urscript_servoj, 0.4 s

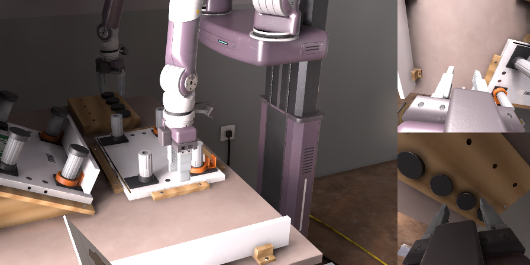R joints 38 44 54 64 -1 19 -85, 357 -425 89, -1 0 -100, 73 -69 -1, 70. L joints 25 63 -2 111 2 9 -26, 399 346 136, 0 0 -100, 2 -100 0, 43. Torso joints 880. Base. Camera 772 1274 671, -38 -83 -40, -91 41 1
servoj([0.6719, 0.7745, 0.9420, 1.1096, -0.0088, 0.3243, -1.4791]) # right
rq_move(66) # right
servoj([0.4393, 1.0995, -0.0374, 1.9294, 0.0319, 0.1495, -0.4546]) # left
rq_move(137) # left
set_torso([0.880])
set_base([0.000, 0.000, 0.0000])

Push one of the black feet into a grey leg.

servoj([0.6713, 0.7743, 0.9423, 1.1098, -0.0108, 0.3238, -1.4764]) # right
servoj([0.6436, 1.2509, -0.1033, 1.6210, 0.0048, 0.3697, -0.6437]) # left
